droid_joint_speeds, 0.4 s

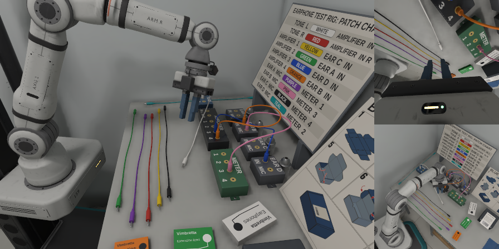R joints -14 20 88 -17 87 -47, 546 53 940, -16 -34 -93, 90 -43 0, 20. Torso joints 293. Camera 640 -533 1281, -14 84 -53, 99 15 -1

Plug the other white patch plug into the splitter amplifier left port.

[-0.04, -0.05, 0.25, -0.13, -0.35, -0.44, 0.82, 0.000]
